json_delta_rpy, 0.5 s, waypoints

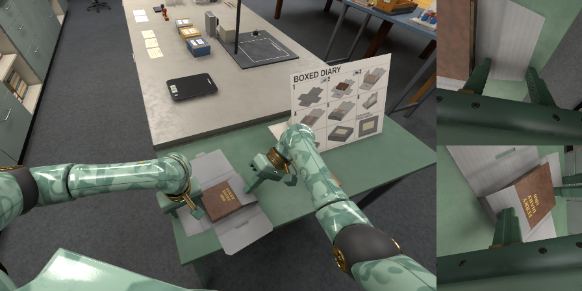R 428 9 40, -44 48 -76, -39 66 64, 0. L 329 180 13, 3 -2 -100, -67 74 -4, 56. Base. Camera 110 20 610, 62 17 -76, 26 -97 0

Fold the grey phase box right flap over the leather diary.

{"right": {"position": {"x": 0.8, "y": -0.9, "z": -7.9}, "rotation": {"roll": -0.7, "pitch": 0.1, "yaw": 0.7}}, "left": {"position": {"x": 1.9, "y": 0.5, "z": 0.0}, "rotation": {"roll": -0.4, "pitch": -0.3, "yaw": 0.1}}, "base": {"forward": 0.2, "left": 0.0, "turn_left": 0.0}}
